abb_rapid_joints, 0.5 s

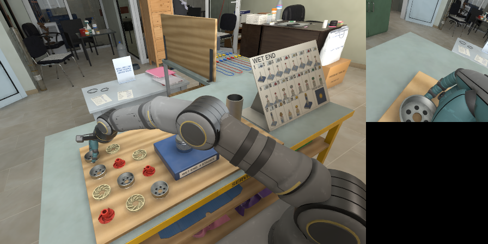R joints -28 59 1 53 -1 25 37, 639 356 806, 0 42 -91, 100 1 0, 32, tips 13 7 105, 13 67 105, 5 37 55. Torso joints 430. Base. Camera 7 295 1273, 74 -37 -56, -49 -87 -7
MoveAbsJ [-28.4,59.2,1.3,52.8,-0.9,24.5,37.3], vmax, fine, tool0;
g_MoveTo 32.2;
Set_thumb [12.9,7.1,104.6];
Set_index [13.2,66.8,105.4];
Set_middle [5.3,36.9,55.3];
Set_torso [429.6];
Set_base [0.0,0.0,0.0];

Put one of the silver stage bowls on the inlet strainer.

MoveAbsJ [-24.7,42.5,3.4,65.9,0.4,28.2,34.0], vmax, fine, tool0;
g_MoveTo 17.4;
Set_thumb [13.1,17.2,103.9];
Set_index [13.5,58.5,104.4];
Set_middle [5.3,38.0,52.3];
Set_base [0.0,0.1,0.0];
